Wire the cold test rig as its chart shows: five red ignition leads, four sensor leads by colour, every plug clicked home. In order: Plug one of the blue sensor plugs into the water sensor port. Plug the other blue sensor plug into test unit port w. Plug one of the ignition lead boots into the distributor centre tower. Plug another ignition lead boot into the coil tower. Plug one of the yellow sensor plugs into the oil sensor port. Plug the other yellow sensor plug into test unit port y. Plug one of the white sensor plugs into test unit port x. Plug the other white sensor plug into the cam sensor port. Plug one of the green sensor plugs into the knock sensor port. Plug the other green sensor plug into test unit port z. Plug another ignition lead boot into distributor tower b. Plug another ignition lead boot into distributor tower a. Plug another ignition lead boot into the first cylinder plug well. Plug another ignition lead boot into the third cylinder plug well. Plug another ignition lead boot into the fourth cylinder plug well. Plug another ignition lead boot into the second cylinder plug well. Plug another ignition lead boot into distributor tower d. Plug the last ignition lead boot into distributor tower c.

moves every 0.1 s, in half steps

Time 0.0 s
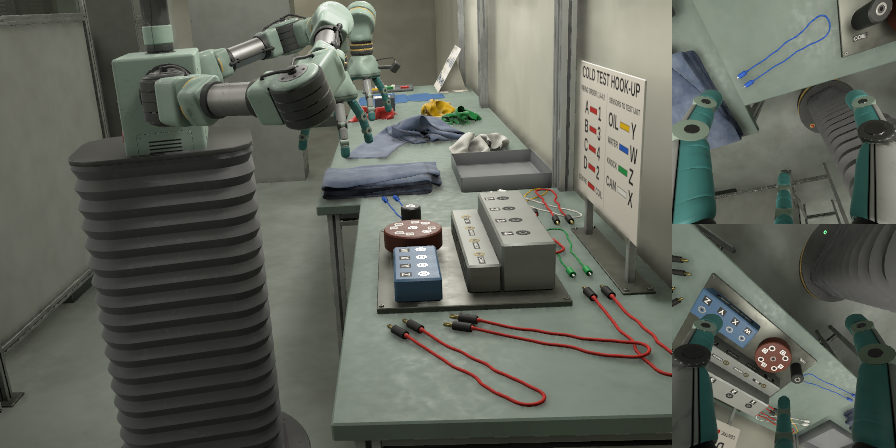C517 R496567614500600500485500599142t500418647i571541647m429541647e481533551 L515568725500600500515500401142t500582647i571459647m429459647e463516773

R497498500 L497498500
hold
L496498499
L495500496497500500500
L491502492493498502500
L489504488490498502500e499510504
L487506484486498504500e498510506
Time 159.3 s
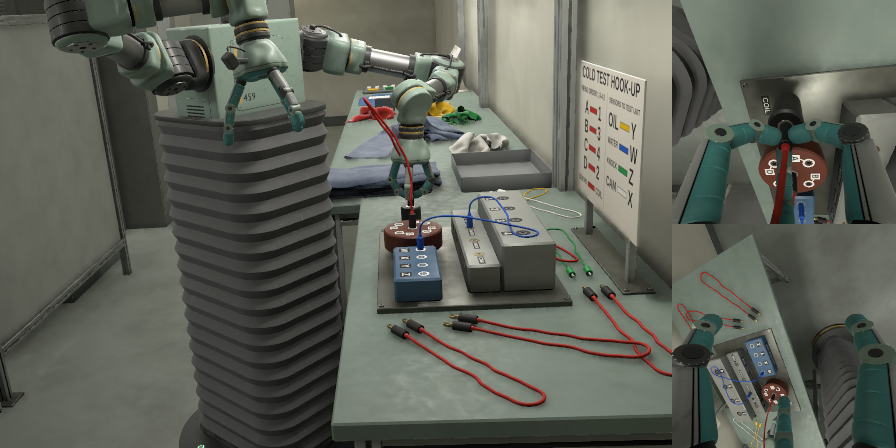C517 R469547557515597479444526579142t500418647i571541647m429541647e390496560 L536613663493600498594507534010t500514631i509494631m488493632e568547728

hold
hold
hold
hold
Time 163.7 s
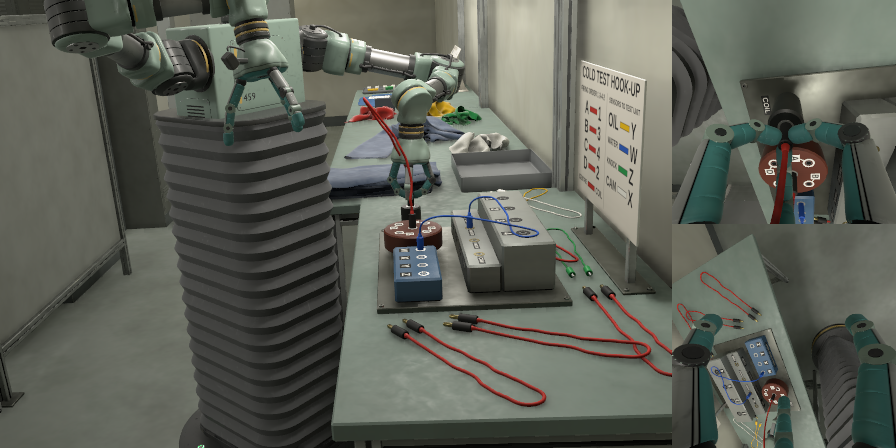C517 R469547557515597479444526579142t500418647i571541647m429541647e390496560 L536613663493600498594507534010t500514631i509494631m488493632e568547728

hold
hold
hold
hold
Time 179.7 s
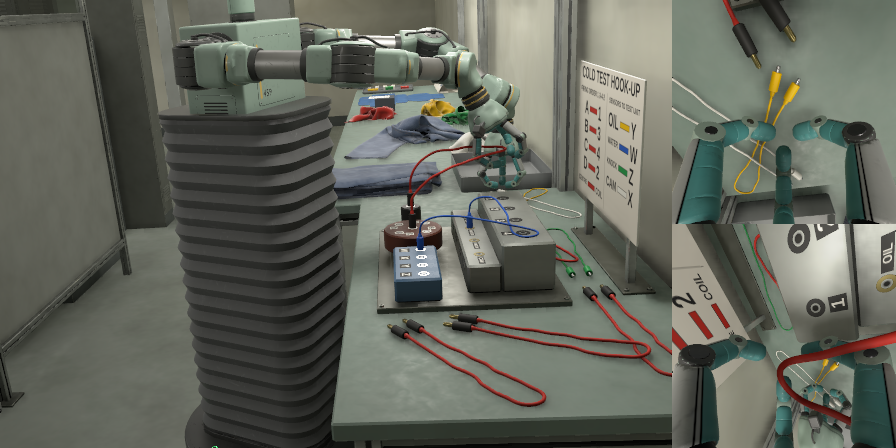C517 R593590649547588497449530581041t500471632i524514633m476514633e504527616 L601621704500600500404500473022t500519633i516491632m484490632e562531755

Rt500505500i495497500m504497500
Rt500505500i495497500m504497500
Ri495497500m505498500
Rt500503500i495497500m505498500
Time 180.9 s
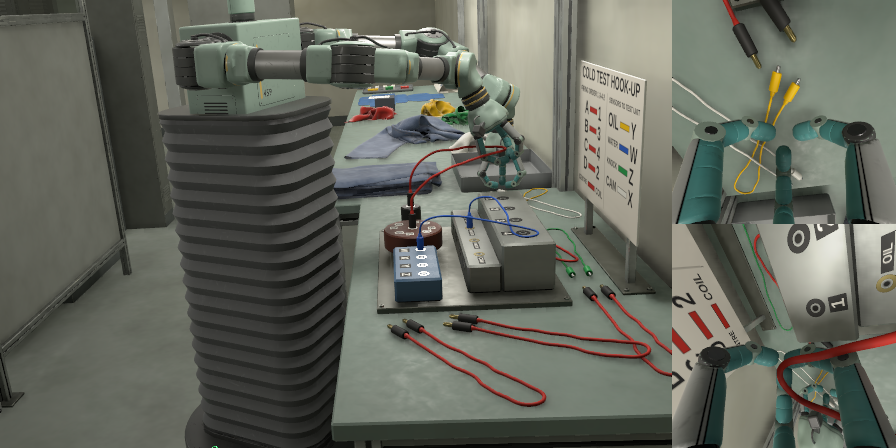C517 R593590649547588497449530581006t500486633i507504633m491506633e504527616 L601621704500600500404500473022t500519633i516491632m484490632e562531755

Rt500505500m505497499
Rt500505500m505497499
Rt500505500m504498499
R493492499t500505500
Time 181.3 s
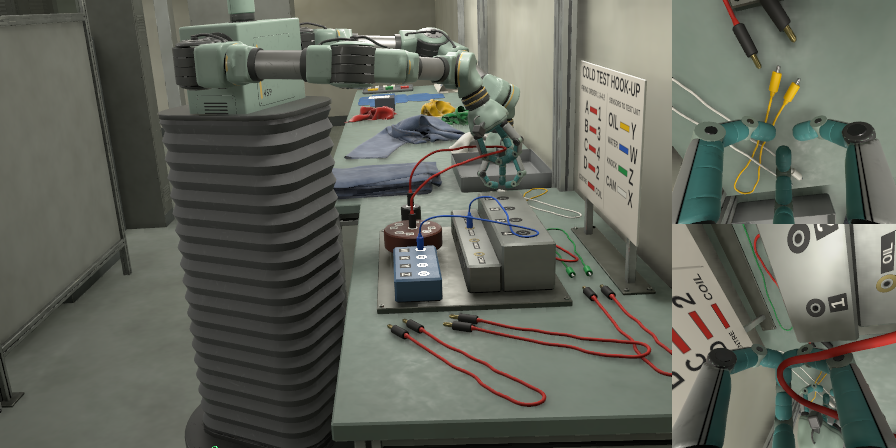C517 R593590649547588497449530581000t500491633i506503635m493503634e504527616 L601621704500600500404500473022t500519633i516491632m484490632e562531755

R477466502500500506500t500502499i496498497m504498498
R459434502500500513500t500504497i493497495m507496495
R442410503500500518500t500504496i493496494m508495494
R431404504500500521500i491495494
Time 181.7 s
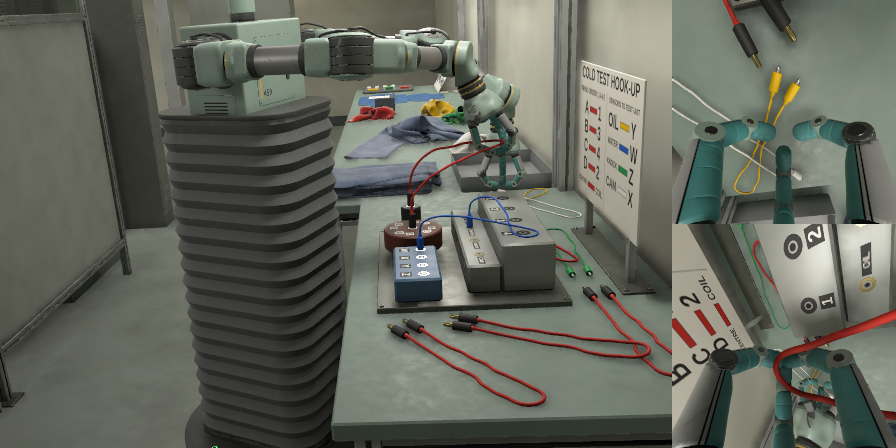C517 R589583649542591497448527581000t500492633i506503634m494503634e503521614 L601621704500600500404500473022t500519633i516491632m484490632e562531755

R422408502502500523500m507496495
R416412503502500523500
R411418500502500523500e475426476
R407424502502500523500
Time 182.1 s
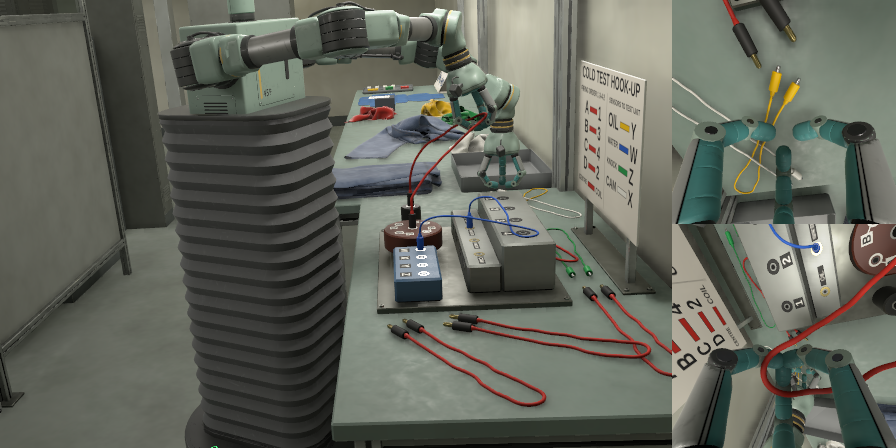C517 R576569650531595497445521581000t500492633i505502634m494503634e500509609 L601621704500600500404500473022t500519633i516491632m484490632e562531755

R399432501502500523500i492496494
R394440502503500524500
R389448501503500524500
R385456500503500524500
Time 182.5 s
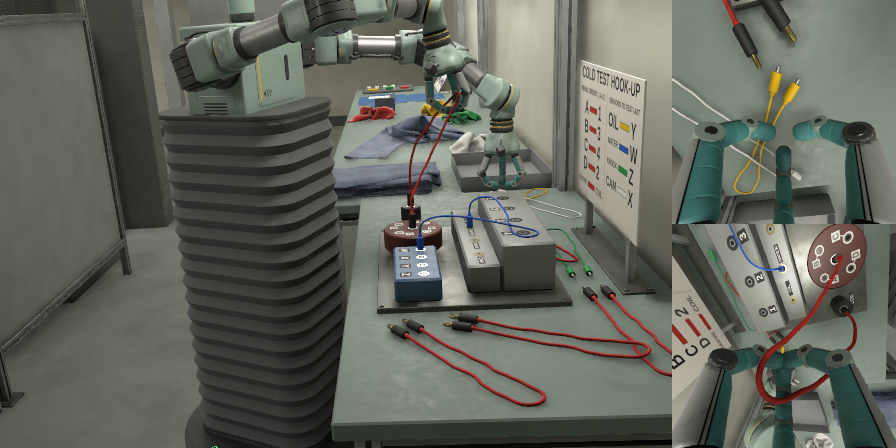C517 R560559650520598498443513581000t500492633i505502634m494503634e494498604 L601621704500600500404500473022t500519633i516491632m484490632e562531755

R382466500502500523500
R381474498502500523500
R379482500502500523500
R378490499502500523500
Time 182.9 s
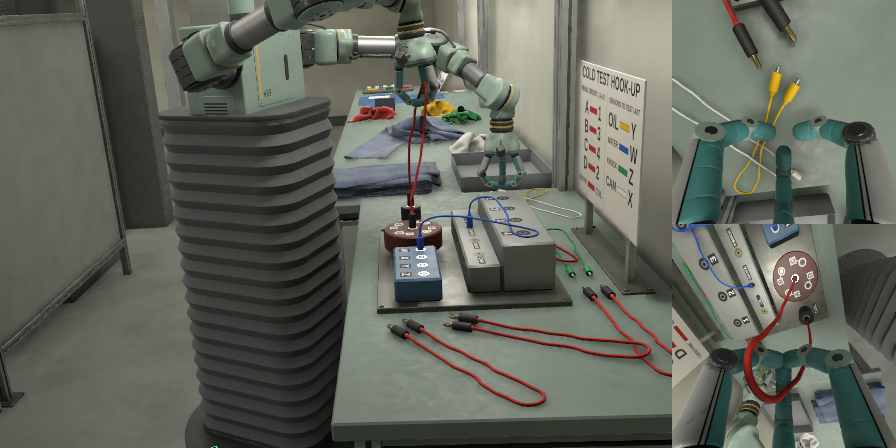C517 R541555650508600499442505581000t500492633i505502634m494503634e488490599 L601621704500600500404500473022t500519633i516491632m484490632e562531755

R378500496502500523500
R378508496502500523500
R379518494503500524500
R382526494502500523500
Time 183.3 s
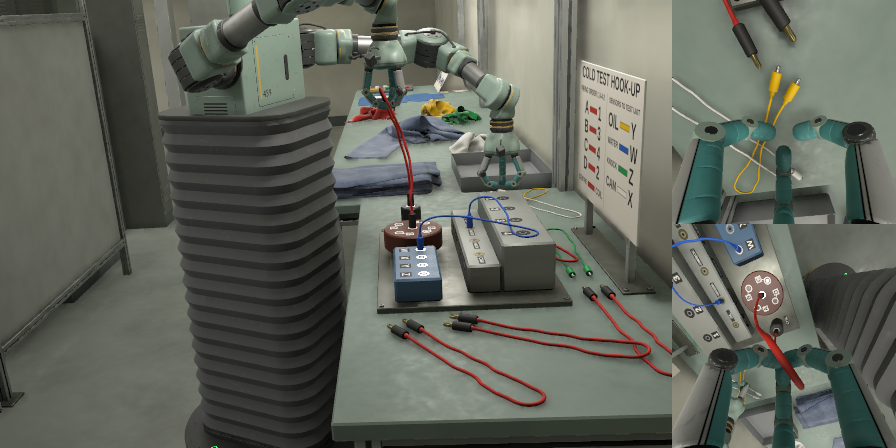C517 R522556649497600500442498581000t500492633i505502634m494503634e481487594 L601621704500600500404500473022t500519633i516491632m484490632e562531755

R385536494502500523500
R387544494502500523500
R391552492502500523500
R396558490502500523500
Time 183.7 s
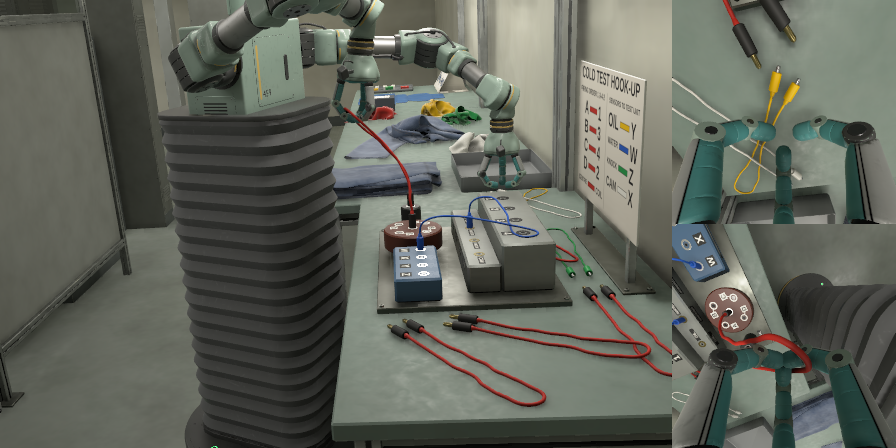C517 R504563648485599501443490581000t500492633i505502634m494503634e478489588 L601621704500600500404500473022t500519633i516491632m484490632e562531755

R403564488502500523500
R407570486502500523500
R415576486502500523500
R422578487502500523500
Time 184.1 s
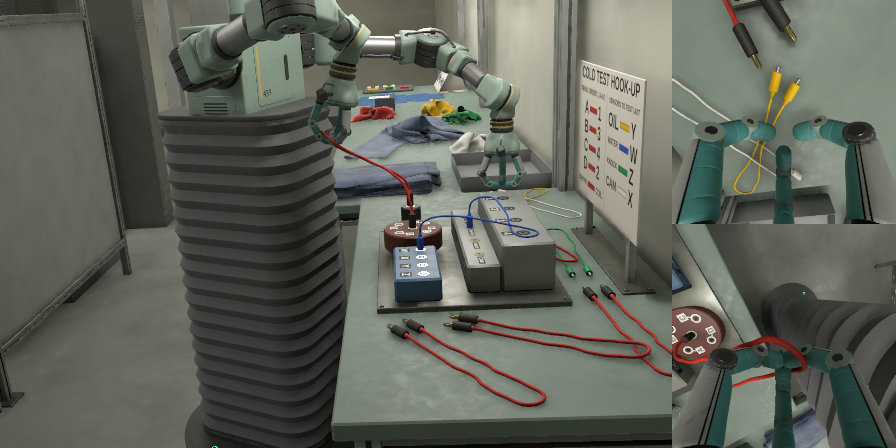C517 R489574646473596502444482581000t500492633i505502634m494502634e477497584 L601621704500600500404500473022t500519633i516491632m484490632e562531755

R444558489
R467532493
hold
hold
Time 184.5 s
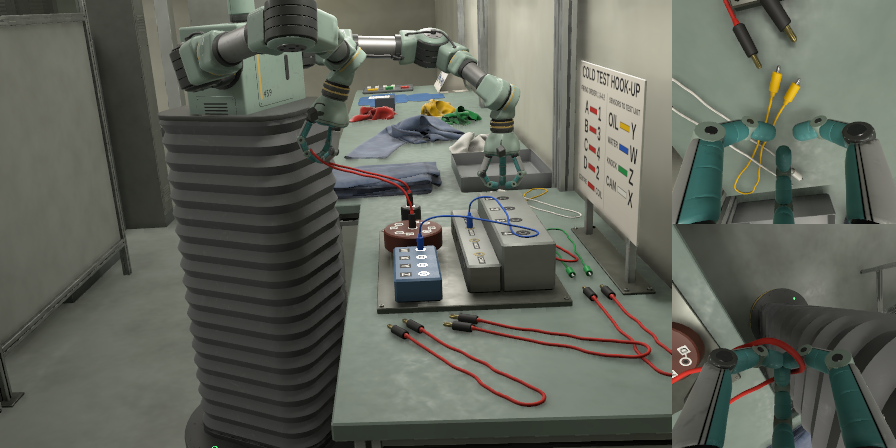C517 R482581645466594503446478581000t500491633i505502634m493502634e477504582 L601621704500600500404500473022t500519633i516491632m484490632e562531755

hold
R494496500
Rt500502498i495498495m506499496
Rt500493500i505504498m495505498
Rt500483501i517511499m485511499
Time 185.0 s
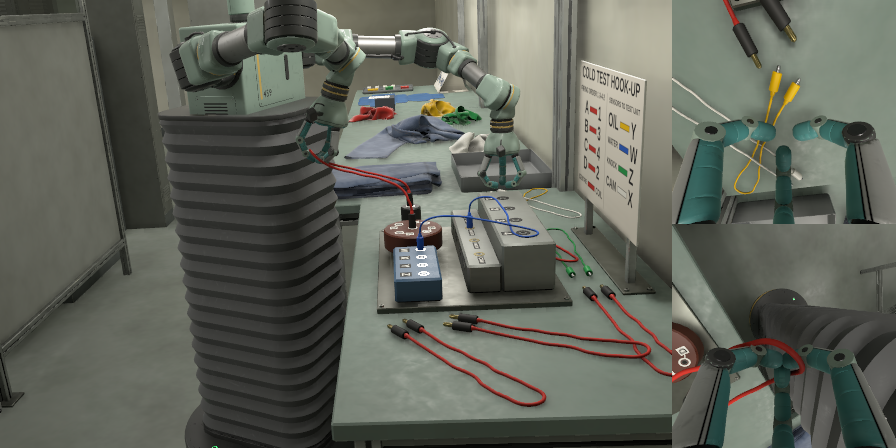C517 R482582645466594503446478581004t500488633i507504633m490503632e477504582 L601621704500600500404500473022t500519633i516491632m484490632e562531755

Rt500480500i521513499m482513499
R497496500t500481500i520512499m483513500
Rt500487500i513507499m487510500
Rt500491500i504502500m491509500
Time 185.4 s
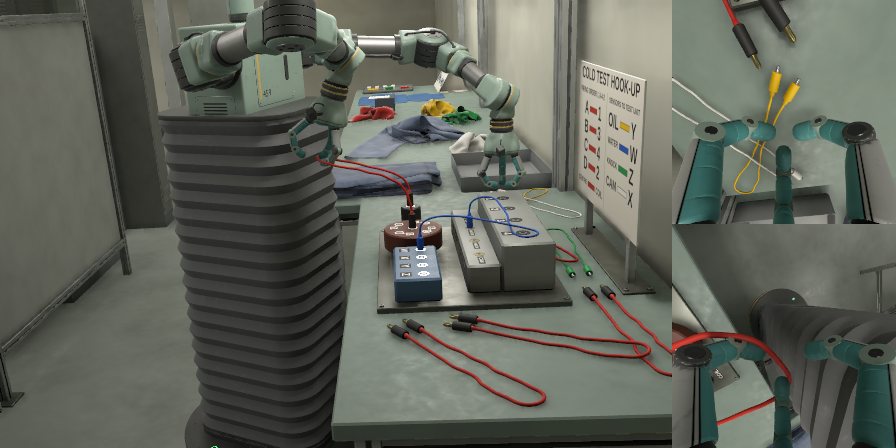C517 R481581645466594503446478581046t500469632i529516632m474512631e477504582 L601621704500600500404500473022t500519633i516491632m484490632e562531755

Rt500493502i499499500m497505501
Rt500500502i495497499m505500500
Rt500504501i494497498m508497499
R498498499t500503502i497498501m505499502
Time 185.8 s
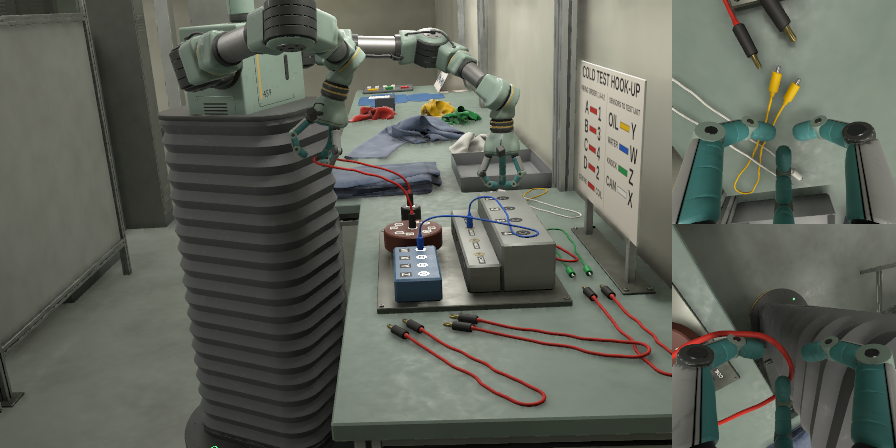C517 R482581645466594503446478581040t500469634i524514631m477512630e477504582 L601621704500600500404500473022t500519633i516491632m484490632e562531755

R501498498t500495508i505503508m495505509
R507486498t500495505i509505509m490507510
R514466493t500485510i516510513m482512513
R522446490t500476507i520512509m475517510
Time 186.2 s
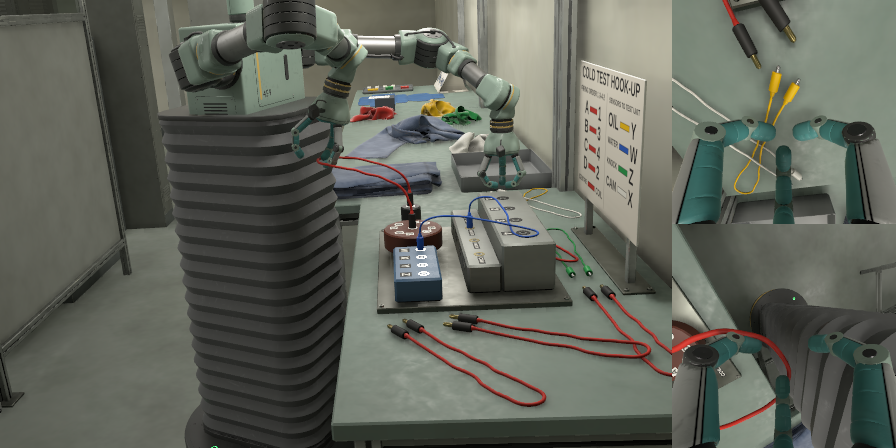C517 R483580644466594503446478581057t500464641i533519642m469516641e477502582 L601621704500600500404500473022t500519633i516491632m484490632e562531755

R524434487t500472504i517510505m472519506
R527430486t500477499m474519501
R526428485t500480499m485513499
R526428485t500495500m499503499
